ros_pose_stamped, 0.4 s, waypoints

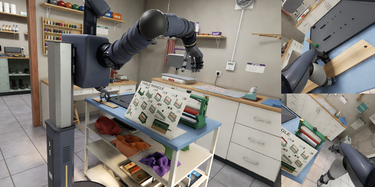R 392 -445 416, 0 0 -100, 100 0 0, 96, tips 15 -12 123, 21 106 124, 4 106 125, -13 107 122, -28 104 102. L 400 324 15, 1 0 -100, -100 -8 -1, 52, tips 15 -11 125, 24 -78 126, 7 -78 126, -10 -40 66, -21 -39 60. Base. Camera -479 -931 499, 70 67 -24, 70 -71 10
right_pose: {position: {x: 0.3919, y: -0.4445, z: 0.4156}, orientation: {x: -0.707, y: -0.707, z: 0.000, w: 0.000}}
right_gripper: {position: 0.0960}
right_thumb: {thumb_x: 0.0149, thumb_y: -0.0121, thumb_z: 0.1231}
right_index: {index_x: 0.0211, index_y: 0.1057, index_z: 0.1242}
right_middle: {middle_x: 0.0039, middle_y: 0.1063, middle_z: 0.1253}
right_ring: {ring_x: -0.0125, ring_y: 0.1067, ring_z: 0.1216}
right_little: {little_x: -0.0282, little_y: 0.1044, little_z: 0.1022}
left_pose: {position: {x: 0.4003, y: 0.3238, z: 0.0150}, orientation: {x: -0.735, y: 0.678, z: -0.004, w: 0.006}}
left_gripper: {position: 0.0520}
left_thumb: {thumb_x: 0.0147, thumb_y: -0.0108, thumb_z: 0.1246}
left_index: {index_x: 0.0243, index_y: -0.0777, index_z: 0.1257}
left_middle: {middle_x: 0.0066, middle_y: -0.0779, middle_z: 0.1260}
left_ring: {ring_x: -0.0096, ring_y: -0.0404, ring_z: 0.0658}
left_little: {little_x: -0.0213, little_y: -0.0389, little_z: 0.0597}
base: {forward: 0.0000, left: 0.0000, turn_left: 0.000}

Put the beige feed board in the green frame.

right_pose: {position: {x: 0.3922, y: -0.4442, z: 0.4158}, orientation: {x: -0.707, y: -0.707, z: 0.000, w: 0.000}}
right_thumb: {thumb_x: 0.0149, thumb_y: -0.0120, thumb_z: 0.1231}
left_pose: {position: {x: 0.4007, y: 0.3241, z: 0.0135}, orientation: {x: -0.732, y: 0.681, z: -0.005, w: 0.008}}
left_gripper: {position: 0.0347}
left_thumb: {thumb_x: 0.0196, thumb_y: -0.0611, thumb_z: 0.1069}
left_index: {index_x: 0.0215, index_y: -0.0532, index_z: 0.1189}
left_middle: {middle_x: 0.0052, middle_y: -0.0554, middle_z: 0.1172}
left_ring: {ring_x: -0.0096, ring_y: -0.0405, ring_z: 0.0619}
left_little: {little_x: -0.0203, little_y: -0.0393, little_z: 0.0556}
base: {forward: -0.0001, left: 0.0000, turn_left: 0.000}
